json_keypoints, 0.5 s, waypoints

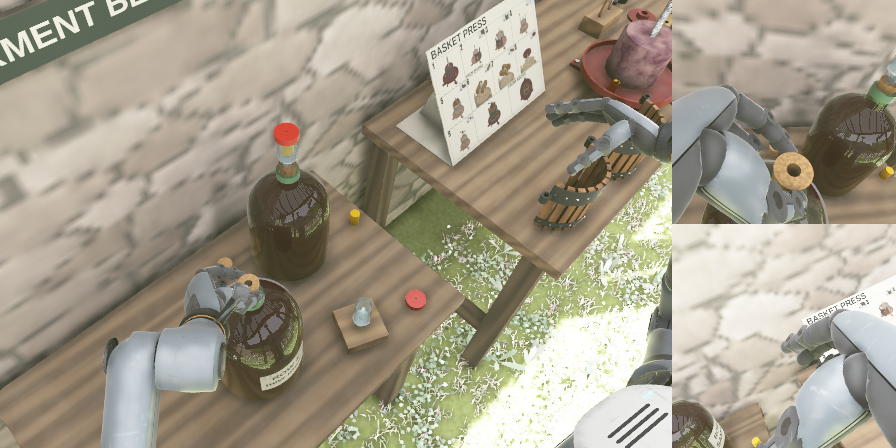R 468 -397 445, 43 71 -55, 88 -48 8, 96, tips 17 -13 122, 29 106 124, 6 107 125, -18 107 121. L 564 153 320, 9 -72 -69, -95 -26 15, 15, tips 16 -25 123, 25 -68 124, 6 -45 64, -13 -42 57. Camera 159 298 1104, 45 -35 -82, -55 -83 5
{"right": {"points": [415.6, -482.5, 511.3, 416.9, -369.7, 440.4, 518.5, -424.9, 449.3], "thumb": [16.8, -12.7, 121.9], "index": [29.1, 105.9, 123.5], "middle": [5.6, 107.0, 124.6], "ring": [-18.0, 106.8, 121.1]}, "left": {"points": [552.9, 240.0, 402.0, 547.4, 148.7, 322.4, 580.8, 157.9, 317.2], "thumb": [15.9, -25.0, 122.9], "index": [25.4, -68.0, 124.5], "middle": [5.6, -44.8, 63.7], "ring": [-13.5, -42.1, 56.6]}}

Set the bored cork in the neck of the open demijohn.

{"right": {"points": [415.6, -481.8, 511.6, 416.5, -369.0, 440.7, 518.3, -423.8, 449.6]}, "left": {"points": [551.5, 239.9, 389.4, 554.0, 150.4, 308.8, 573.4, 155.8, 306.0], "thumb": [18.4, -33.8, 121.5], "index": [24.6, -59.3, 122.0], "middle": [5.6, -44.4, 63.7], "ring": [-13.4, -42.6, 56.6]}}
